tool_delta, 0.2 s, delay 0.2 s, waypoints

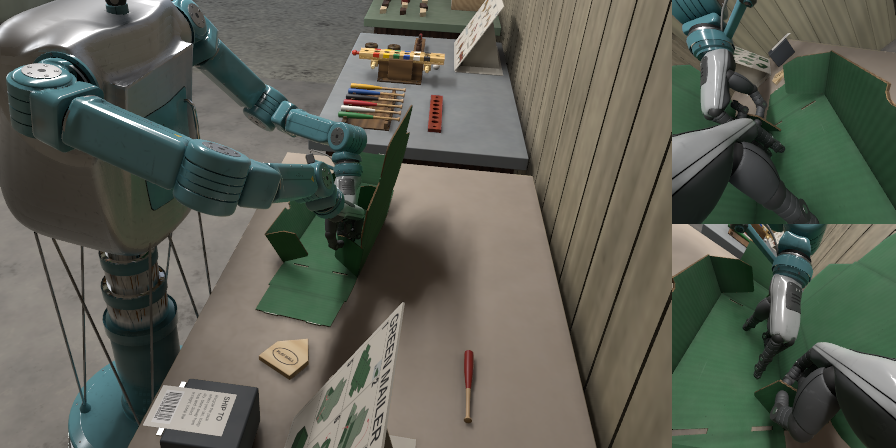R 39 729 1072, 1 100 -1, 75 0 66, 0, tips 17 37 106, 19 51 109, 6 45 61. L 34 762 1163, 1 100 -3, -6 3 100, 65, tips 15 11 123, 16 -94 127, 6 -45 63. Base. Camera 777, 1 53 85, 100 -3 0

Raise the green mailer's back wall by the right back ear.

R504499508500501498500t503519490i505480480m500500501 L501505422498501500498t501497500i499492498m500501508 B500500500
